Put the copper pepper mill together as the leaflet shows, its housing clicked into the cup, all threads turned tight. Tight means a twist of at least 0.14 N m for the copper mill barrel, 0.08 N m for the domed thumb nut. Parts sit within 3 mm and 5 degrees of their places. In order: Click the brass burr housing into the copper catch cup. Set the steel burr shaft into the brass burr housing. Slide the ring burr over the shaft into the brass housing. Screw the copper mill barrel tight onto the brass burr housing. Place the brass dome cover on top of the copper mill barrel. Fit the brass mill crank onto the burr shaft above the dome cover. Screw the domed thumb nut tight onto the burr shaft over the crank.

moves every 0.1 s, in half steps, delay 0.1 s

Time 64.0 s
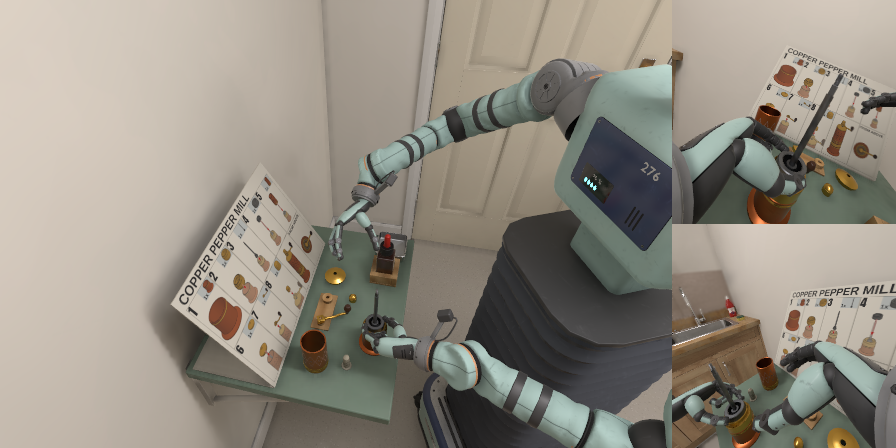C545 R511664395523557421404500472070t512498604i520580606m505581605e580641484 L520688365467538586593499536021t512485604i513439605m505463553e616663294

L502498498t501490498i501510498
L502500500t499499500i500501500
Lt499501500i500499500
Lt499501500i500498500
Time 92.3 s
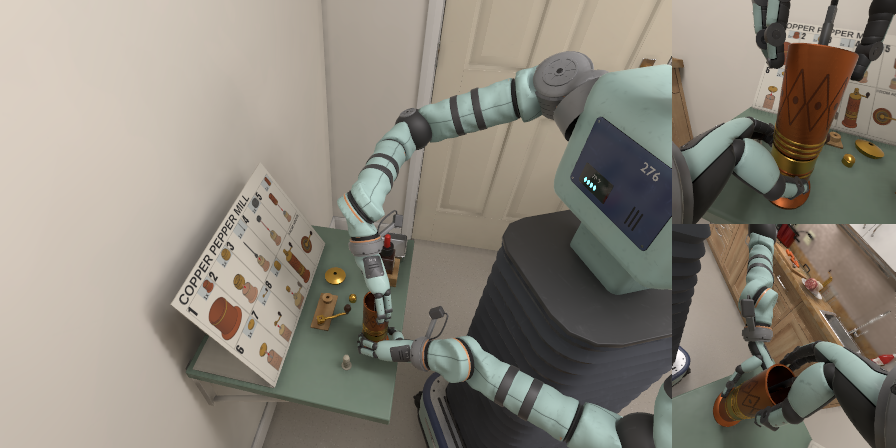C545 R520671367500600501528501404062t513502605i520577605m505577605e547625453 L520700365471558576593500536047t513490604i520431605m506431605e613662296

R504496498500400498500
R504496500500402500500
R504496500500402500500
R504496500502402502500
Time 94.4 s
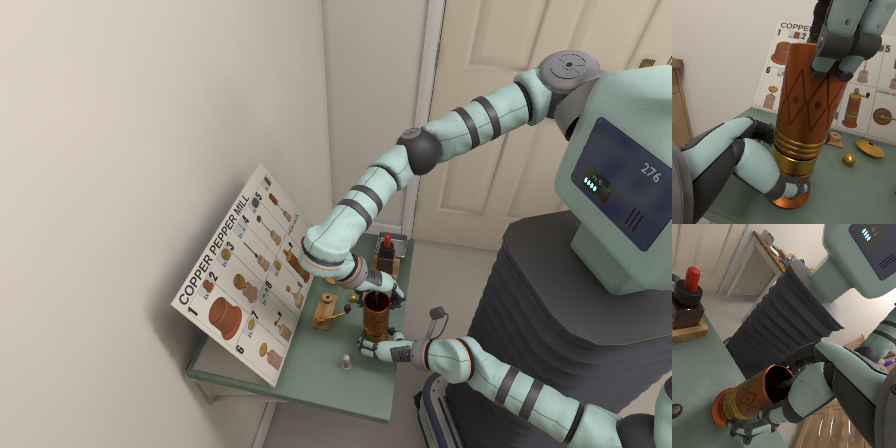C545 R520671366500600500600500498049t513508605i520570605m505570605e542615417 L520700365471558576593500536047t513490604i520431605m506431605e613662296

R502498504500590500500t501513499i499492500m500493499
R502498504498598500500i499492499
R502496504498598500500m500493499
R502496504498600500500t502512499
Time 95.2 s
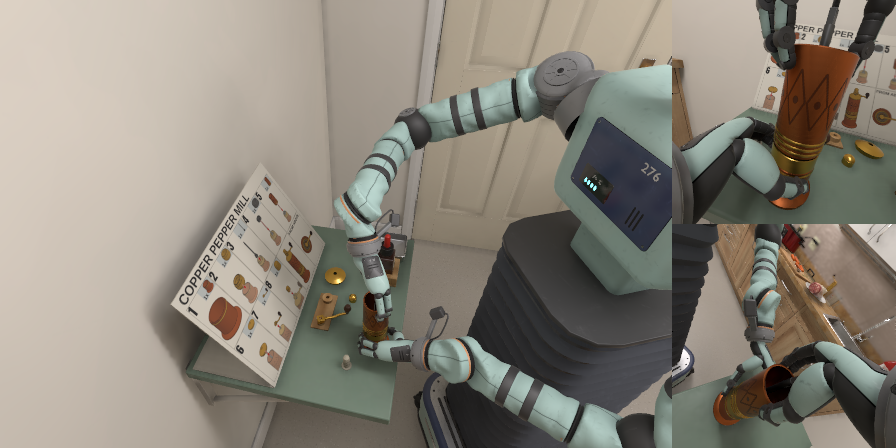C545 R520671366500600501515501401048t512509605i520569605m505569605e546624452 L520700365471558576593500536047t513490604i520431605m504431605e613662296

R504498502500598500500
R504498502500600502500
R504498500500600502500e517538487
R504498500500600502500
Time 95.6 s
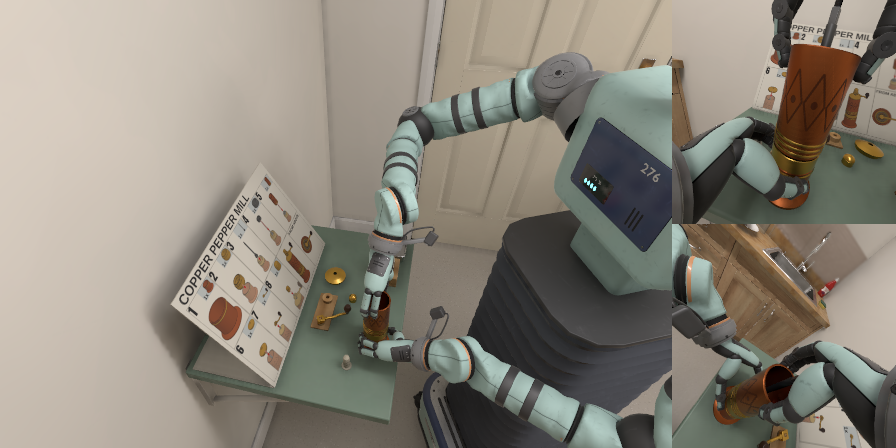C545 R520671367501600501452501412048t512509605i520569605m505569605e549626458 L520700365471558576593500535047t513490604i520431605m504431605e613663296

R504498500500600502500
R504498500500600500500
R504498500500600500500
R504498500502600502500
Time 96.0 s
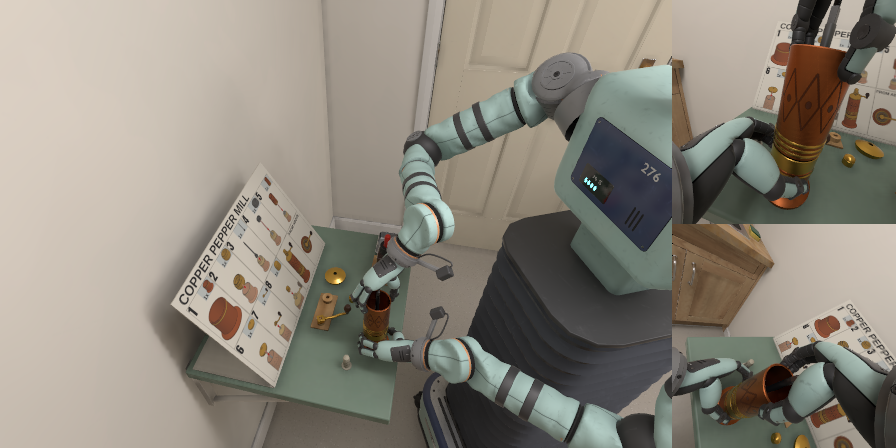C545 R520671366501600499403501478048t513509605i520569605m505569605e552636448 L520700365471558576593501536047t512490604i520431605m504431605e613662296

R504498500502576502500
R504498500502536502500
hold
hold
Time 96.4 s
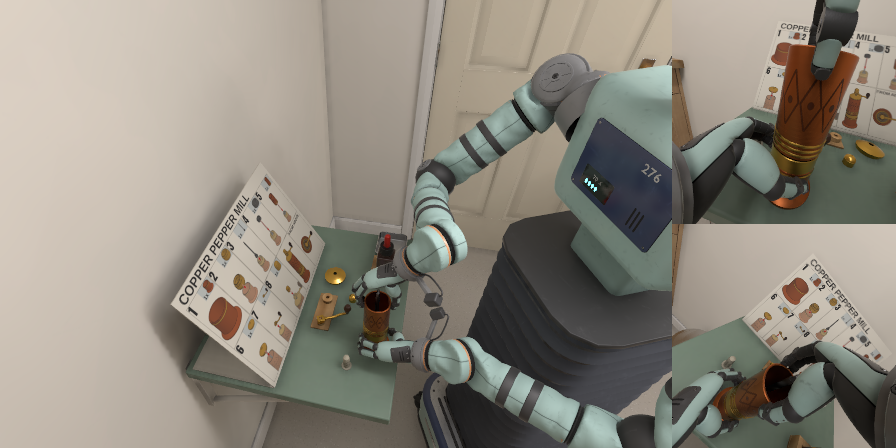C545 R520671366500600500402500521048t513509605i520569605m506569605e558645433 L520700365471558576593500536047t512490604i520431605m504431605e613662296

Rt501509499i499494500m500495499
Rt500503500i500498500m500498500
Rt500499500i500501500m500501500
R504496502500494500500t500499500i500501500m500501500
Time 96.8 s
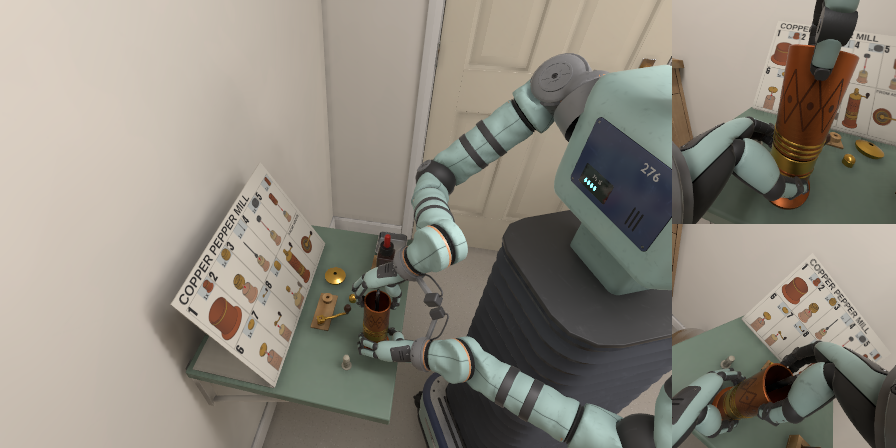C545 R520671366500600500402500521049t513508605i520570605m506569605e558645432 L520700365471558576593500536047t512490604i520431605m504431605e613662296

R504496502500460500500t500498500i500502500m500502500
R502498502500422500500t500497500i500502500m500502500
R502498502500404500500t500494500i500505500m500506500
R502496502500400498500i499505500m500506500
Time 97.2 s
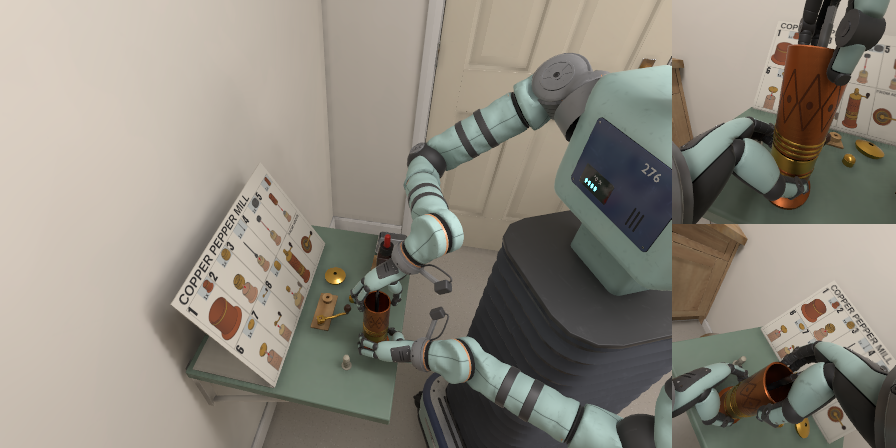C545 R520671366500600501402500483054t513506605i521573605m506573605e554640442 L520700365471558576593500536047t513490604i520431605m504431605e613662296

R502496502500400498500t499497500
R502494500498400500500i500501500m500501500
R500496500498400498500
R500496500498400498500
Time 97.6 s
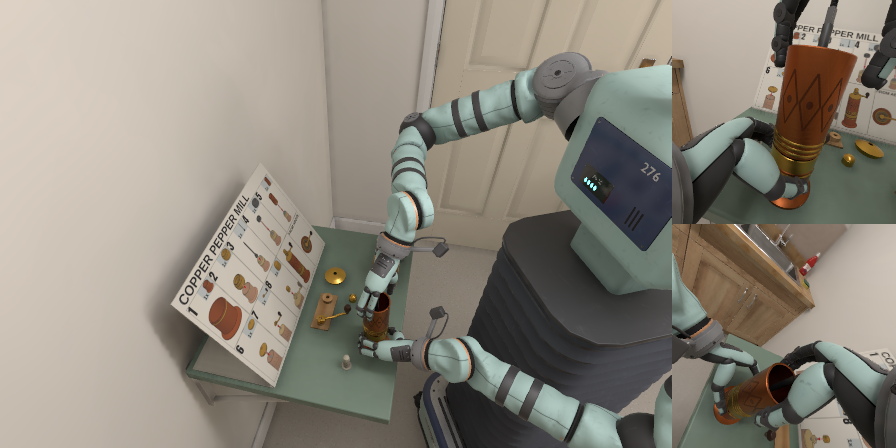C545 R521671367500600501440501420063t513502605i520577605m506577605e550629456 L520700365471558576593500536047t513490604i520431605m504431605e613662296

R500494500498402500500
R500494498498402500500
R500496498500402498500e484496453
R502496498500402498500
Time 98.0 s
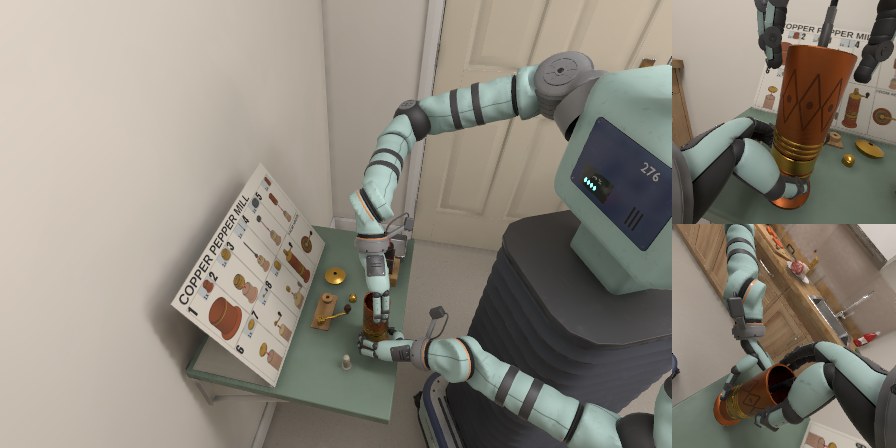C545 R520671367500600501510501401062t513502605i520577605m506577606e546621456 L520700365471558576593500536047t513490604i520431605m504431605e613662296

R502496498498400500500
R502496498500400500500
R504496498500402500500
R504496500500402500500
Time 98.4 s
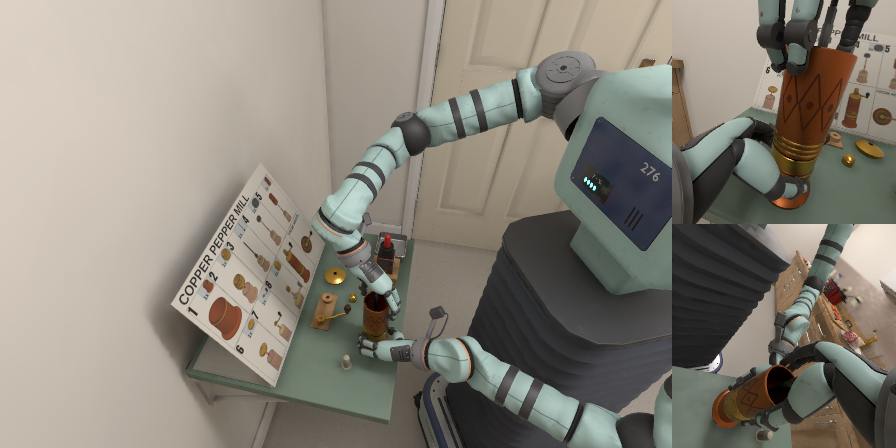C545 R520671366500600500576500435062t513502605i520577605m506577606e542620441 L520700365471558576593500536047t513490604i520431605m504431605e613662296

R502496500502402502500
R502496500502408502500
R502496500502442502500
hold
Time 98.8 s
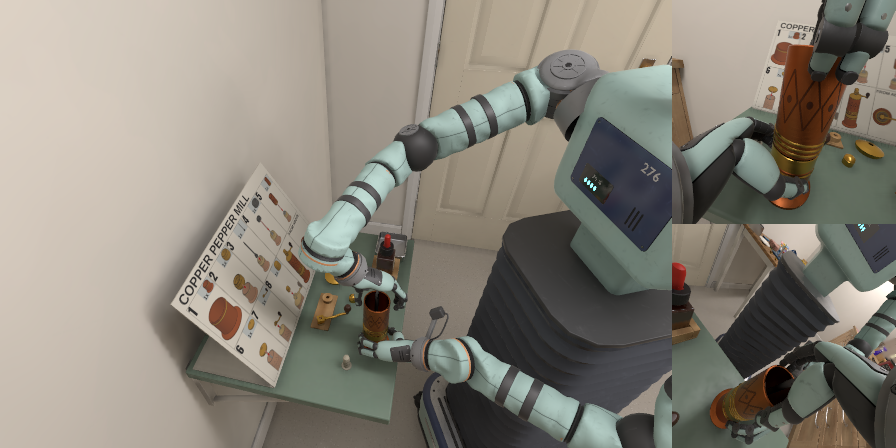C545 R520671366501600499600499497062t513502605i520577605m506577606e541615421 L520700365471558576593500536047t513490604i520431605m504431605e613662296

hold
hold
hold
Rt500502500i500497500m500497500
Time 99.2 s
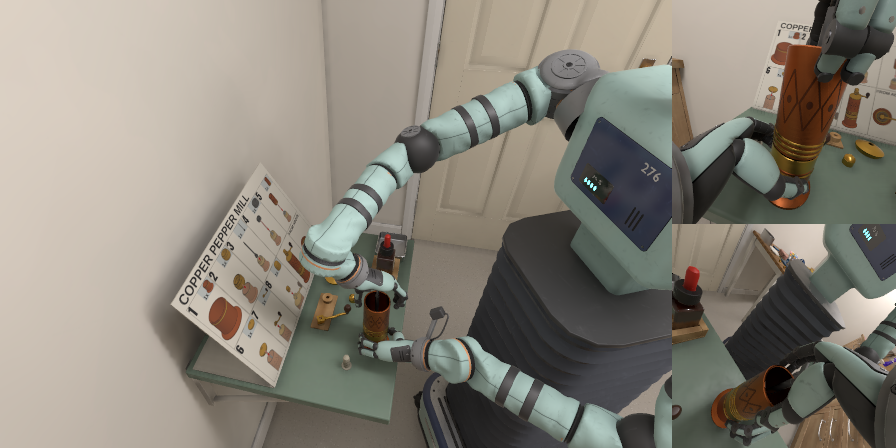C545 R520671366500600500600500501062t513502605i520577605m506577606e542615418 L520700365471558576593500536047t513490604i520431605m504431605e613662296

R502498500t500504500i500495500m500495500
R500498500t500504500i500495500
Rt500504500i500495500m500495500
Rt500504500i500495500m500495500
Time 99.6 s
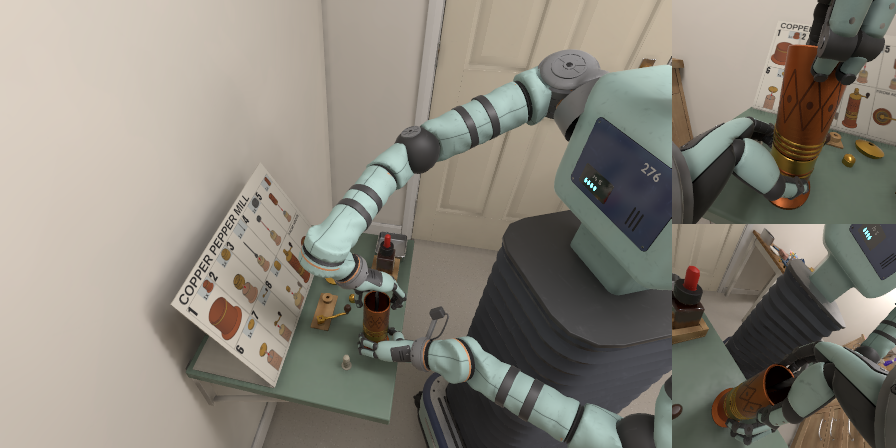C545 R520671366500600500600500500055t513505605i520572605m506573606e542615418 L520700365471558576593500536047t513490604i520431605m504431605e613662296

Rt500504500i500495500m500495500
Rt500504500i500495500m500498500
R502496502500506500500t500503500i499499500
R502496502500540500500t500508500i499497500m500497499
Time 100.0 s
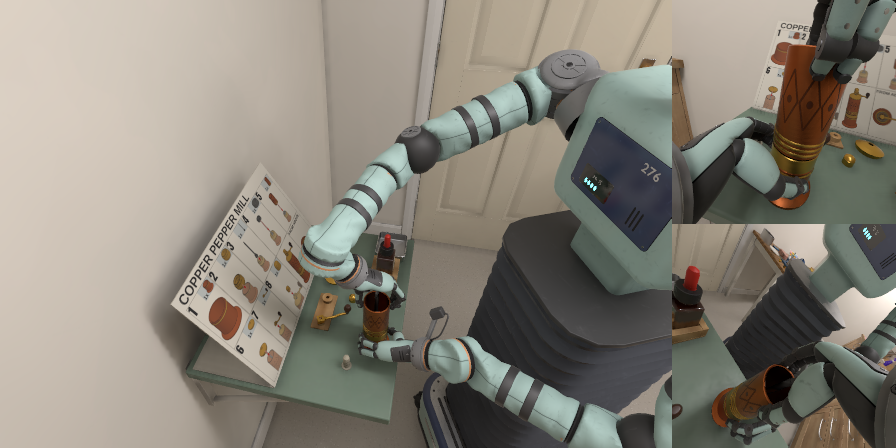C545 R520671366500600500600500500050t513507605i521569605m505570606e542615418 L520700365471558576593500536047t513490604i520431605m504431605e613662296

R502498502500578500500t501513499i499495499m500494498 Lt503463489i498520497m501519495
R500498504500594500500
R502498504500598500500t501513499i499493500m500493499
R502498504498598500500
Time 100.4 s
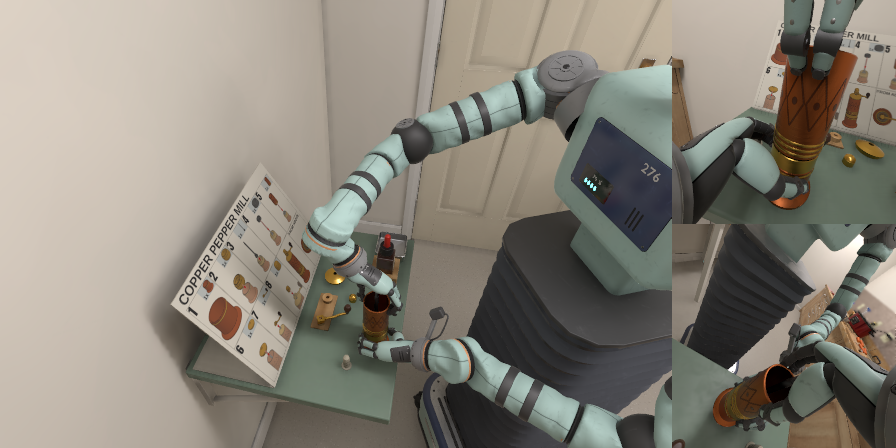C545 R520671366500600501584501446047t512509605i520569605m506569605e541618431 L520700365471558576593500536047t513490604i520431605m506431605e613662296

R502496502498598500500e513512591
R502498502498598500500t502511499m500492499
R502498504498598500500
R502498504498598500500
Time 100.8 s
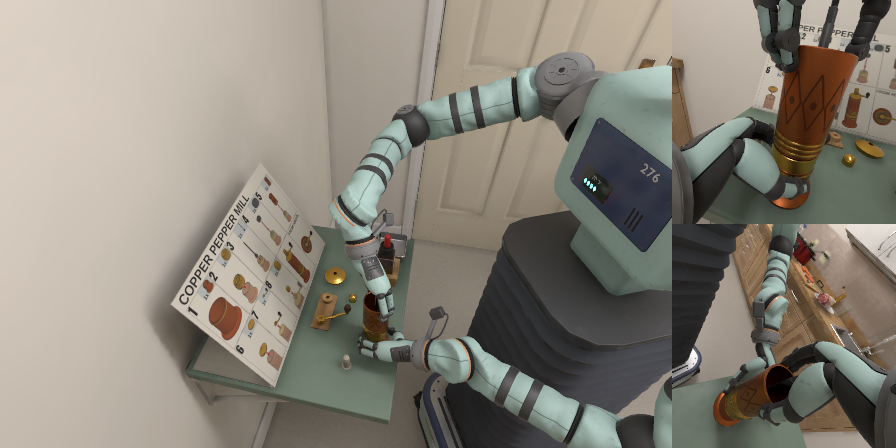C545 R520671366500600501526501403048t513509605i520569606m506570605e544621450 L520700365471558576593500536047t512490604i520431605m506431605e613663296

R504498502498598500500e513502537
R504498502500598500500
R504498500500598500500
R504498500498598500500
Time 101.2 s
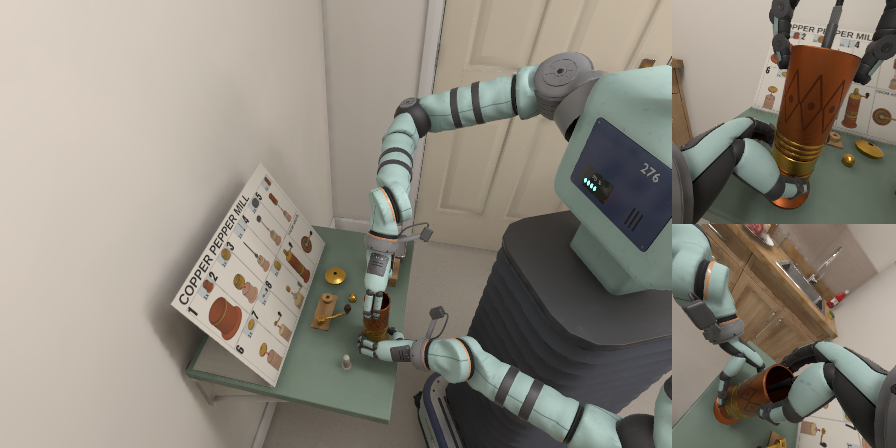C545 R520671367501600501455501411048t513509605i520569606m506569605e547621459 L520700365471558576593500536047t512490604i520431605m506431605e613663296

R502498500498598502500
R504498500500600502500
R504498500502600500500
R504498500502598500500
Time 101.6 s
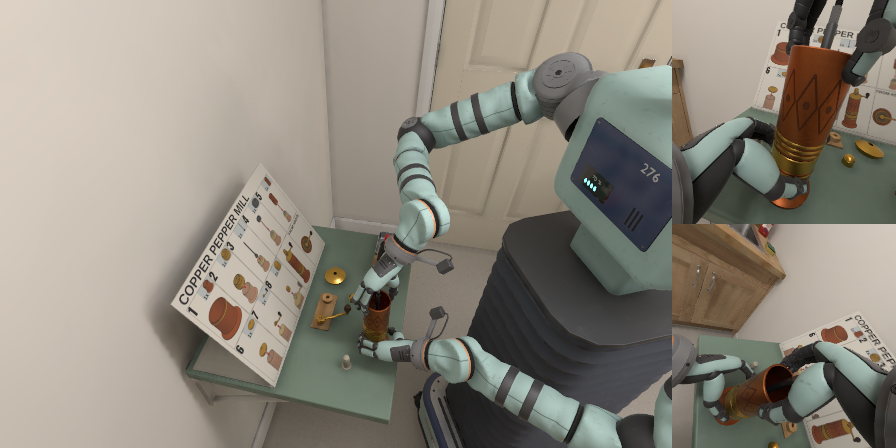C545 R520671367501600499410500456048t513509605i520569606m506569605e549629452 L520700365471558576593500536047t512490604i520431605m506431605e613663296

R504498500500592502500e525552416
R504498500500556502500
R504498500502520502500t499512499i500493499m499493499
Lt505463489m498519495
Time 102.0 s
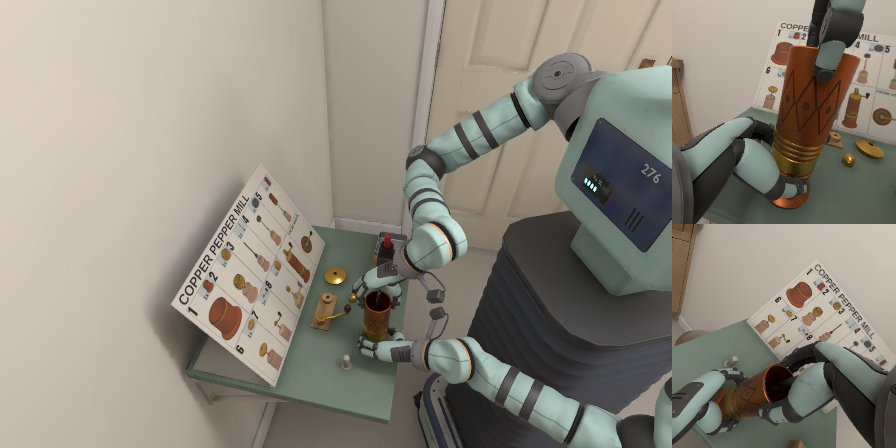C545 R520671366500600499401500516048t514509605i520569606m506569605e552638437 L520700365471558576593500536047t512490604i520431605m506431605e613663296

hold
Rt500509499i499495499m500495499
Rt500503500i500498500m500498500
Rt500499500i500501500m500501500
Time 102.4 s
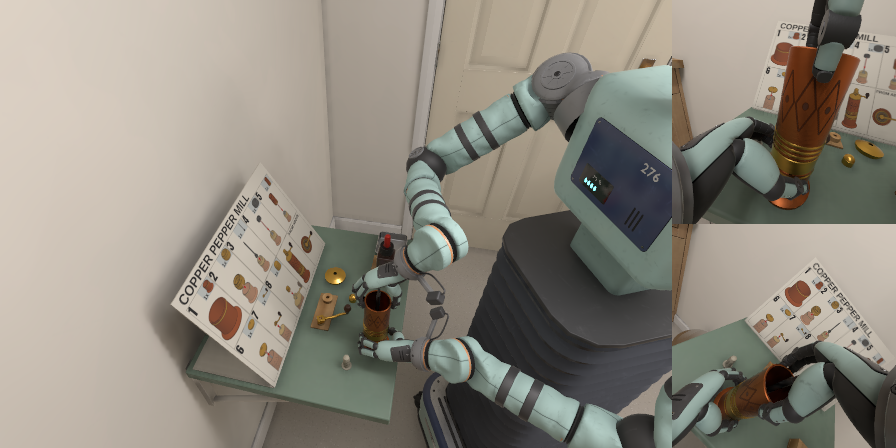C545 R520671366500600500401500517048t513509605i521569605m505570605e553639436 L520700365471558576593500536047t512490604i520431605m505431605e613663296

Rt500499500i500501500m500501500
R502498502500494500500t500498500i500502500m500502500
R502498502500460500500t500497500i499502500m500502500
R502496502500422500500t500494500i499506500m500505500
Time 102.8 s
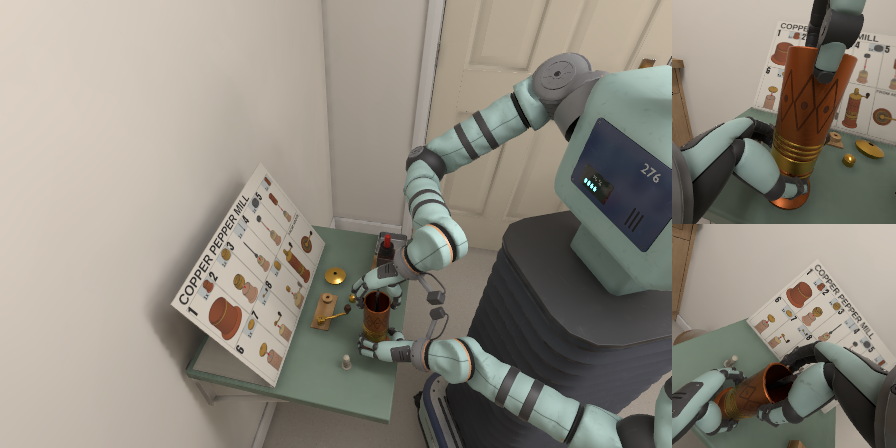C545 R520671366500600500401500511052t513507605i521572605m505572606e552639436 L520700365471558576593500536047t513490604i520431605m504431605e613663296

R502496502500406500500i499506500m500505500
R502496502500402498500
R502496502498402498500i500501500m500501500
R500494500498402500500
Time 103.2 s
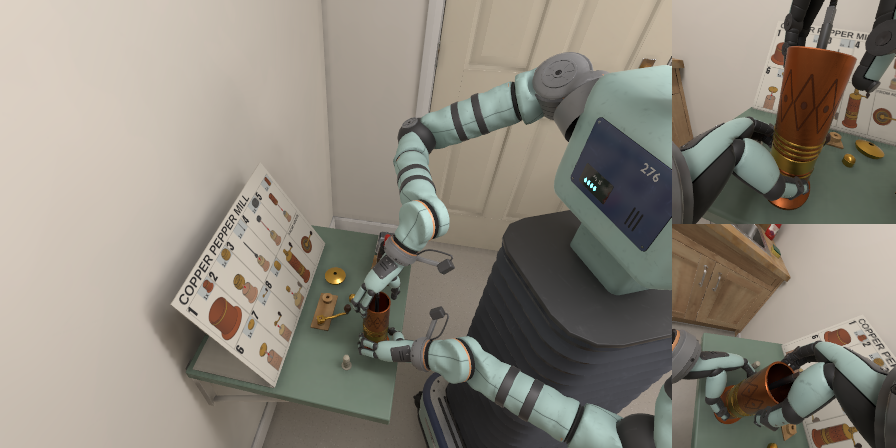C545 R521671366501600501417501445063t513502605i520578605m505577606e549630452 L520700365471558576593500536047t513490604i520431605m504431605e613663296

R500496500498402500500i500499500
R500496500498402498500
R500494500498402498500
R500494500498402500500
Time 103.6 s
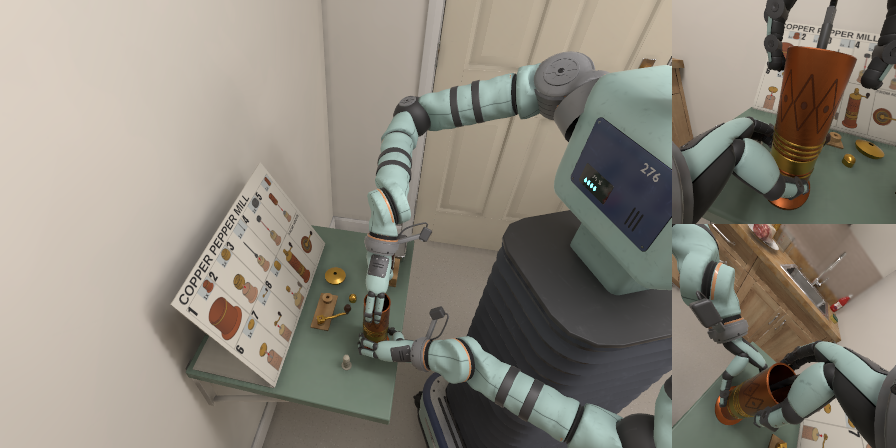C545 R521671367501600501476501403063t513502605i520577605m505577606e546620459 L520700365471558576593500536047t513490604i520431605m504431605e613663296

R502494498498402500500
R502494498500404498500
R502496500500404500500
R502496500500402500500
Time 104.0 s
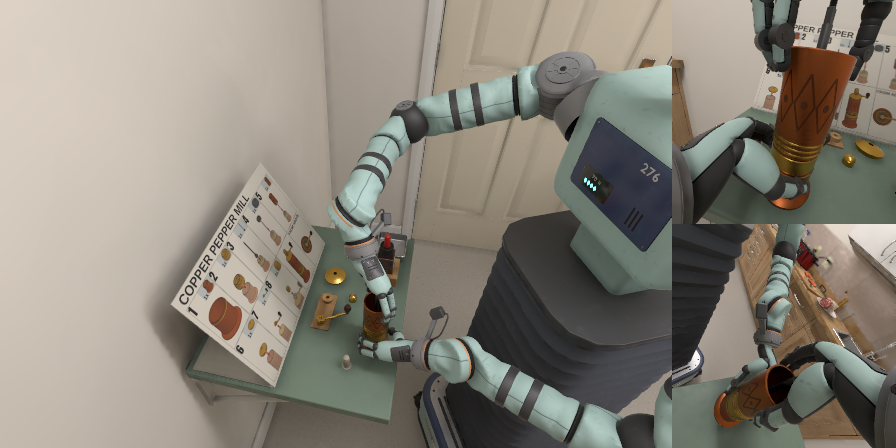C545 R520671366500600501547500412063t513502605i520577605m505577606e543618450 L520700365471558576593500536047t513490604i520431605m504431605e613663296

R504496498500402500500
R504496498500402500500
R504498500502402502500
R502498502502410502500
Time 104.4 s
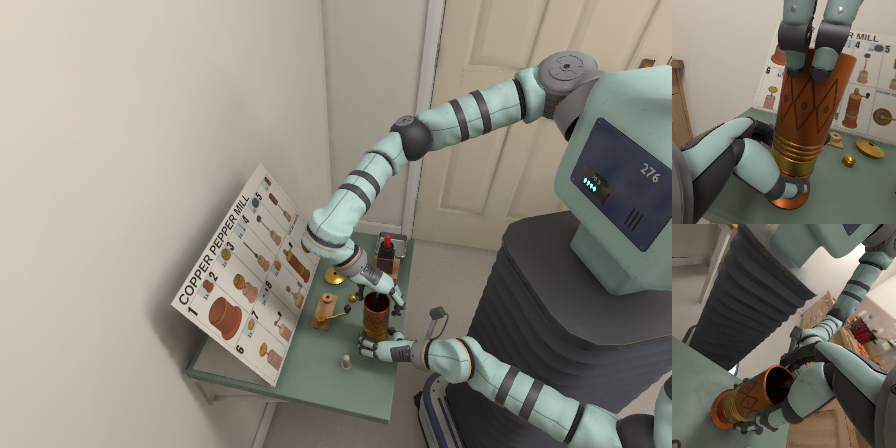C545 R520671366501600500594499467063t513502605i520577605m505577606e540616430 L520700365471558576593500536047t513490604i520431605m504431605e613663296

R502496502502444502500
R502496502502480502500
hold
hold
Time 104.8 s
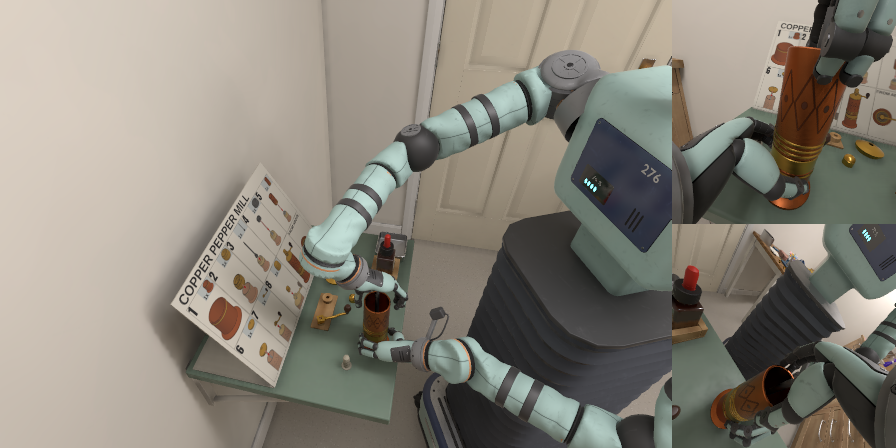C545 R520671366500600500600500501063t513502605i520577605m505577606e541614418 L520700365471558576593500536047t513490604i520431605m504431605e613663296

hold
hold
R502496500t499505500i500495500m500495500
R500496500
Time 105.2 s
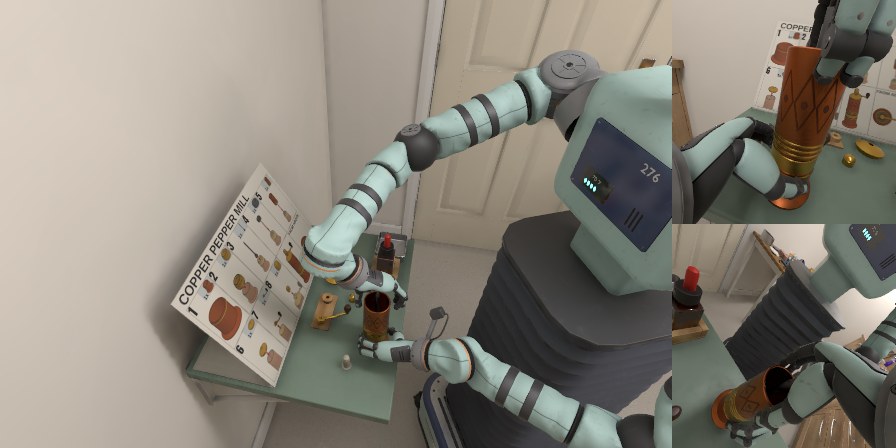C545 R520671366500600500600500501062t513502605i520577605m505577606e541614418 L520700365471558576593500536047t513490604i520431605m504431605e613663296

Ri500495500
R500496500t500504500i500495500m500495500 Lt503463489m501518495
Rt500504500i500495500m500495500
Rt500504500i500495500m500495500
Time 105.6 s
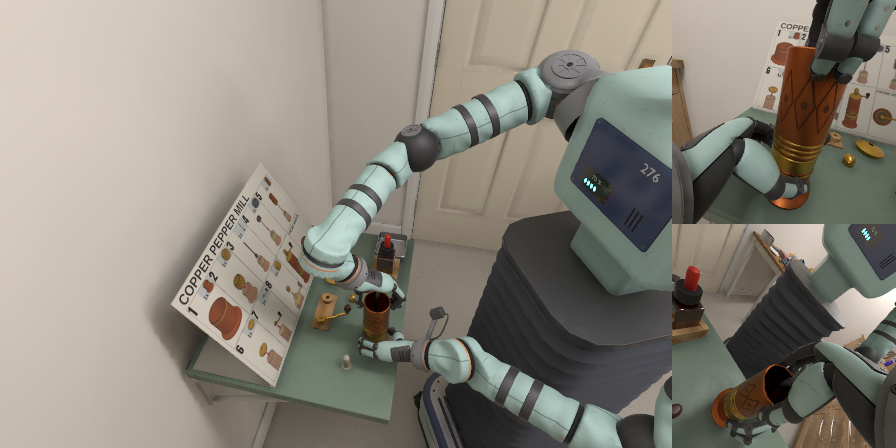C545 R520671366500600501600500501052t512506605i520571605m505571606e541613417 L520700365471558576593500536047t513490604i520431605m504431605e613663296

Rt501500500i500499500m500499499
R502498502500508500500t501511500i499495500m500495499
R502498502500544502500t501523497i499489499m500489497
R502498504500582502500t502531493i499485498m500485496
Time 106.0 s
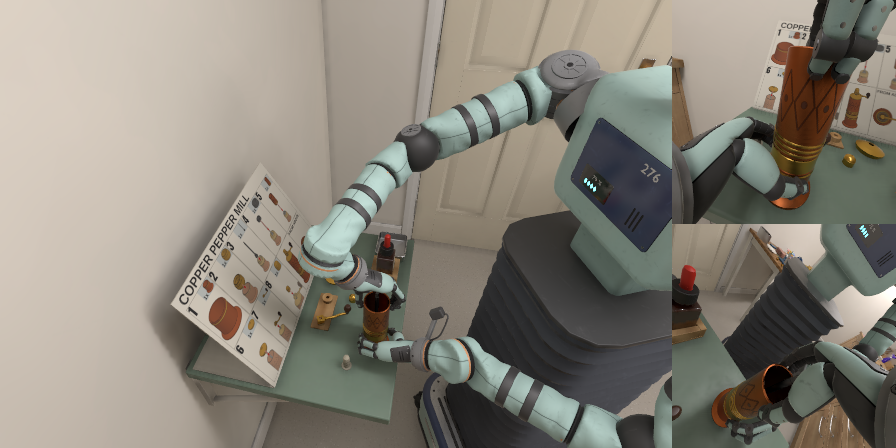C545 R520671366500600501600500494048t513508605i520570605m505569605e541613418 L520700365471558576593500536047t512490604i520431605m506431605e613663296

R500498506498600500500i499485498
R502498506498606500500t503531492i498483497m499484496
R502498504498606500500t503530493
R502498504498606500500e513504593
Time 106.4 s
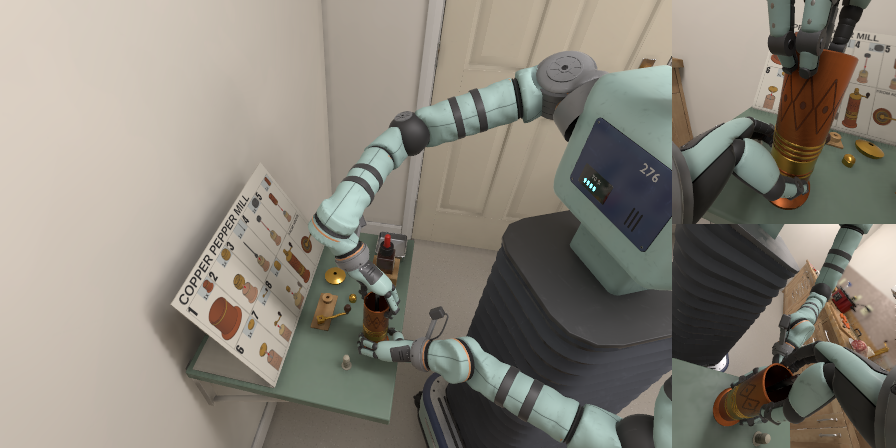C545 R520671366499600501569501428046t512510605i520569605m505569605e541618438 L520700365471558576593500536047t512490604i520431605m506431605e613662296

R502498502498606500500t504530493
R504498502498606500500
R504498502500606500500
R506498502500604500500e510506525
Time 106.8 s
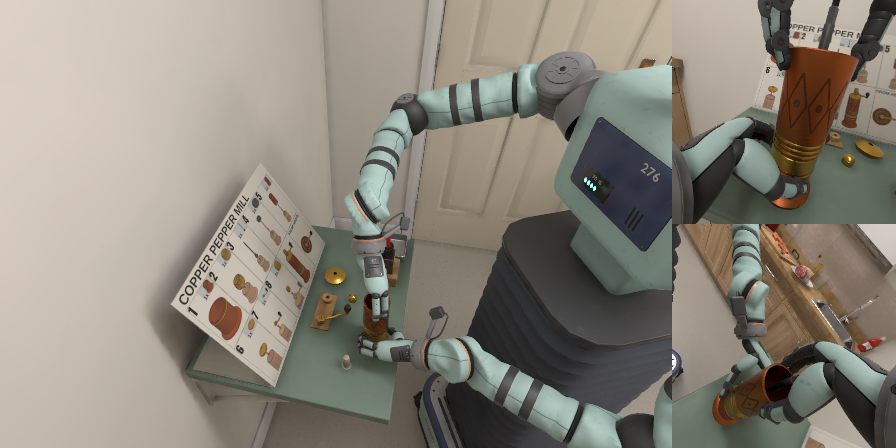C545 R520671366500600502496502400046t512510605i520569605m505568605e544617455 L520700365471558576593500535047t512490604i520431605m506431605e613662296

R506498500498604500500
R504498500498598500500
R502496500498562502500
hold
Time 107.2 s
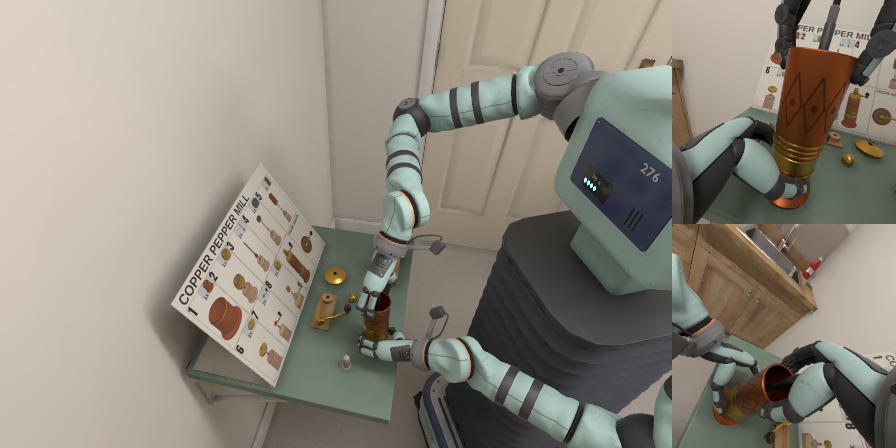C545 R520671366501600500432501427046t512510605i520569605m505568605e546620457 L520700365471558576593500536047t512490604i520431605m506431605e613663296

hold
R504496500500502500500 Lt505463489m499519495
hold
hold
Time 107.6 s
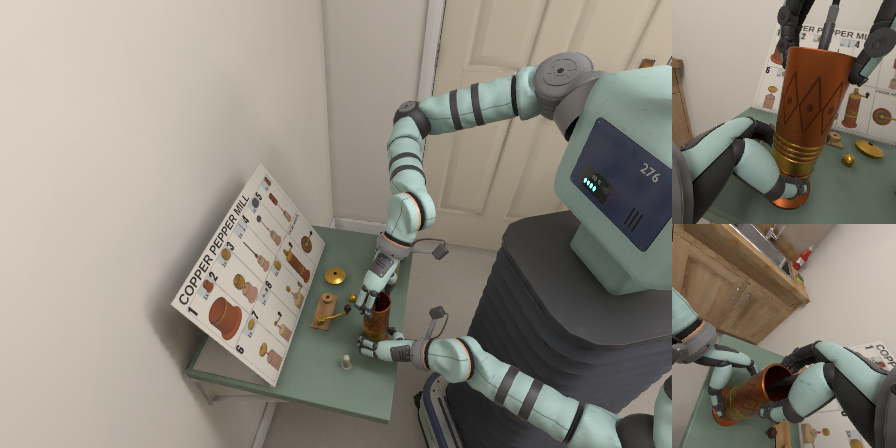C545 R520671366501600500428500431046t513510605i520569605m505568605e546622457 L520700365471558576593500536047t512490604i520431605m506431605e613663296

R504498500500532500500
R504498500500564500500
R502496500500562500500
R502496500500550500500
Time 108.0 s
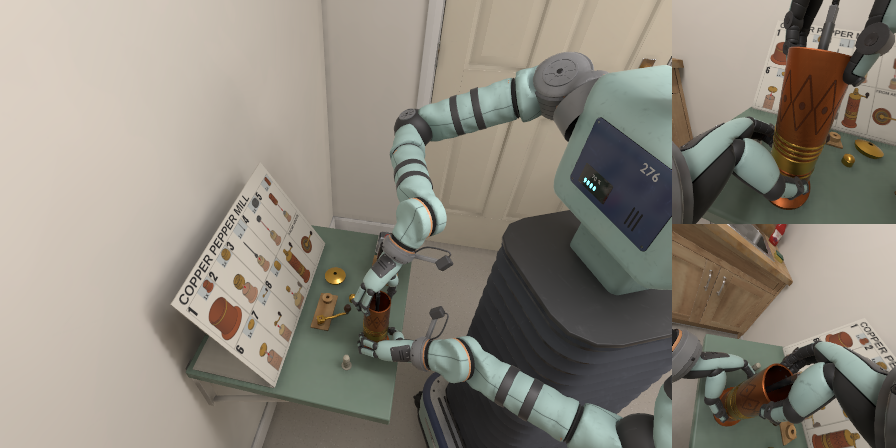C545 R520671366501600500411501454046t512510605i520569605m505568605e546625453 L520700365471558576593500535047t512490604i520431605m506431605e613663296

R502498500500544502500
R504496502502542502500
R504496502502542500500
R502498500500540500500
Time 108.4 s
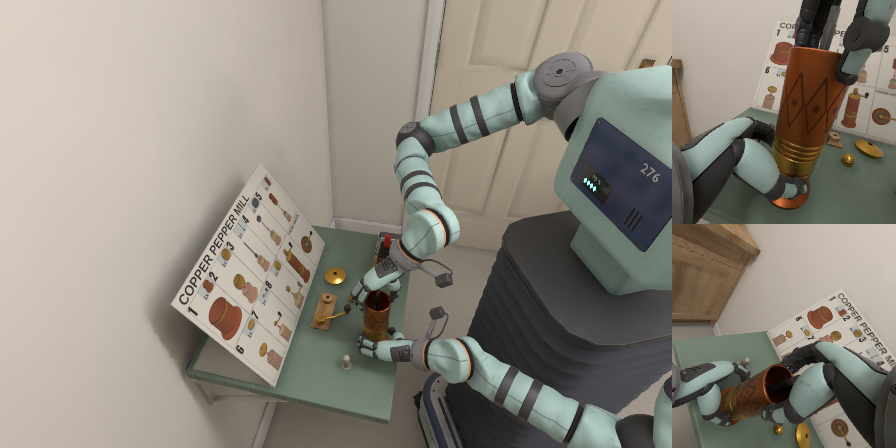C545 R520671366501600500401501485046t509510604i520568605m505569605e547629446 L520700366471558577594500535047t512490604i520431605m506431605e613662296

R502498500500526500500
Rt509530493
hold
Rt512530493m499483496
hold
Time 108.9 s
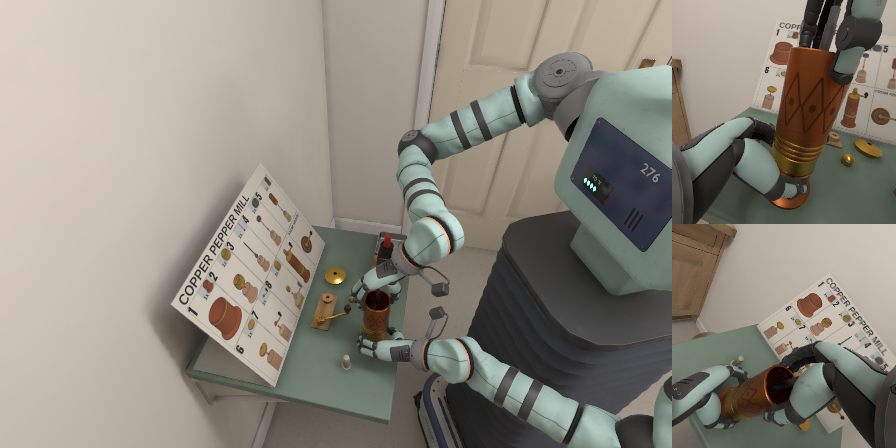C545 R520671366501600500400501499046t507510604i521568605m506569605e548631442 L520700366472558577594500535047t512490604i520431606m506431606e612662296

hold
Rt506516498i498492499m499491498 Lt503480497i499510499m499510498
Rt499500500i499500500m499500500 Lt501500500i500501500m500501500
Rt499499500i500501500m500501500 L502498498t500501500i500499500m500499500
Rt500499500i500502500m500502500 Lt500501500i500498500m500498500
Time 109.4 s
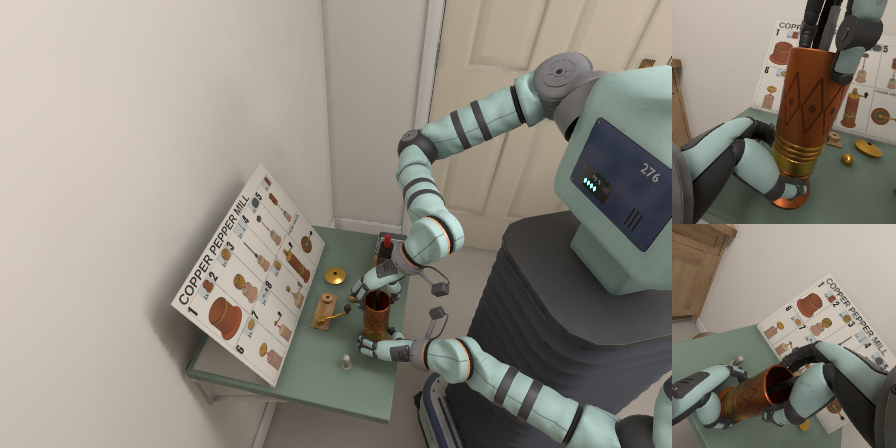C545 R520671366501600500400501499047t507509604i521568605m506569605e548631442 L520700365472558577594500535048t512491604i521431606m506430606e612662296

Rt501499500i500502500m500502500 Lt500501500i500497500m500498500
Rt501498500i500502500m500502500 Lt500501500i500497500m500497500
Rt502492500i499508500m500508500 Lt500508500i500492500m500492500
Rt504489500i499514500m500512500 Lt501511500i499488500m500488500
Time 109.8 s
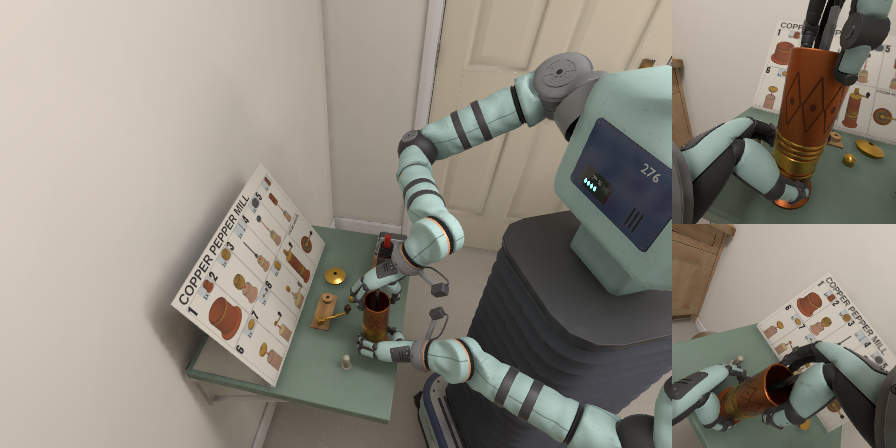C545 R520671366501600500400501500052t507507604i521572605m506572605e548631441 L520700365471558576593500536053t512494604i521428606m506428606e613662296

Rt504491500i499510500m500509500 Lt501512500i499488500m500488500
Rt504496500i500503500m500503500 Lt501507499i499493499m499493499
R502496500 L502496500t500502500i500500499m499499499
R502480500i500498500 L507492485i500502500
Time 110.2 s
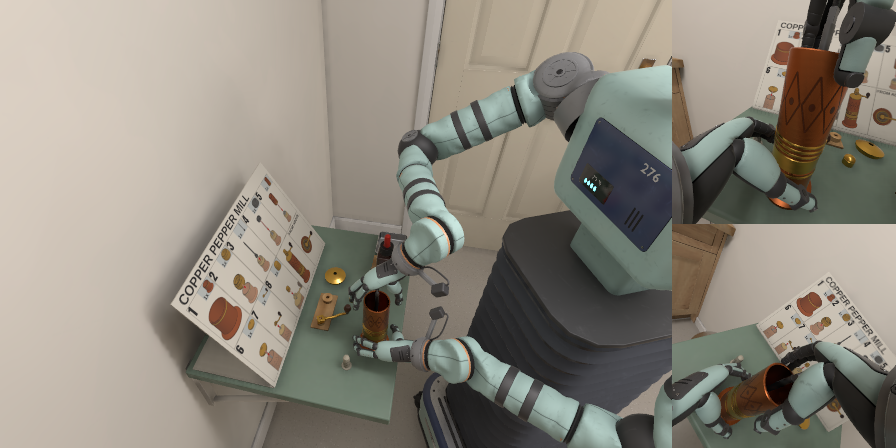C545 R520671366501600500400501500072t511498604i520583605m506582605e548631441 L520700365471558576593500536078t513506604i520415606m506415606e613663296

R502462500 L514488469m500501500
R502450504e486474499 L526480454
R500446506 L538470445500498500500e533484441
R495454516498500500500 L550458448500494500500e552488448
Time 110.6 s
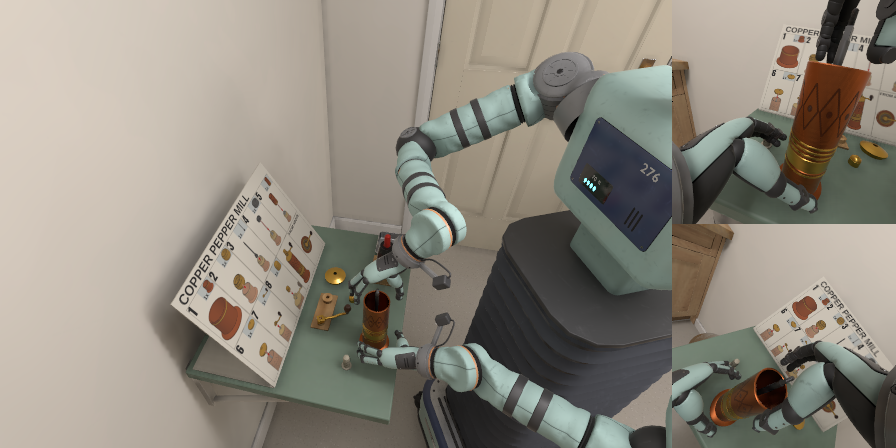C545 R520665367501600500400501500070t512498604i520581605m506581605e546628442 L523698359471558576593500536076t512505605i520417605m505416605e616661290

R490472531494500500500 L561450457500490500500e567496463
R484496549486500501500 L562450469502488500500e568500475
R477518564478500500500 L555452480502488502500e561500485
R475532570470500498500 L545460488500492502500e547500490
